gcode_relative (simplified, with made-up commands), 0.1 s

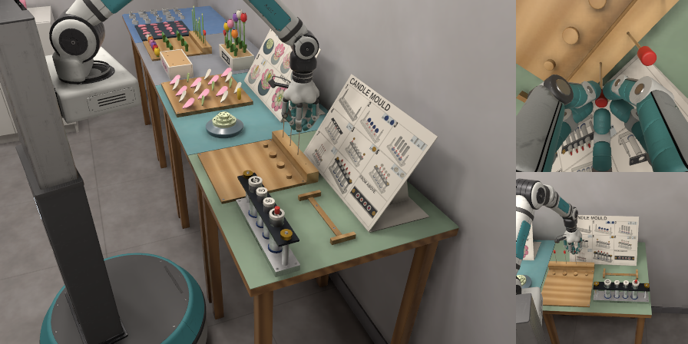R 597 -256 136, 0 0 -100, 90 -43 0, 17, tips 0 -16 147, 15 -5 147, 10 13 147, -10 14 147, -16 -6 146. Camera -178 -1219 799, 45 69 -56, 84 -54 0

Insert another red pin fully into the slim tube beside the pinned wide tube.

G91 G1 X0.0 Y0.0 Z-1.7 A0.0 B0.0 C0.0 S7.6
M100 (thumb) 0.0 1.6 0.0
M100 (index) -1.5 0.5 0.0
M100 (middle) -0.9 -1.7 0.0
M100 (ring) 0.9 -1.0 0.0
M100 (little) 1.3 0.4 0.0
